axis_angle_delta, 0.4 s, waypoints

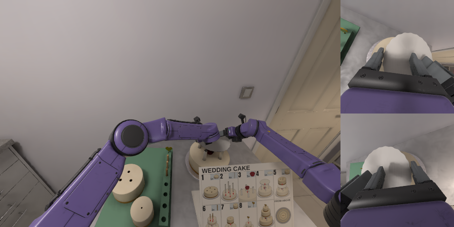R 771 -103 236, 50 46 -74, 40 -87 -28, 72. L 717 12 237, 68 8 -73, 41 -87 29, 71. Base. Camera 136 28 719, 82 27 -50, 31 -95 0

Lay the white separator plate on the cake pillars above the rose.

right position: -0.1 0.7 -1.7; rotation: 0.94 0.34 0.03 0.6; gripper: 7.0
left position: 0.3 0.0 -1.7; rotation: -0.44 -0.12 -0.89 1.1; gripper: 7.0
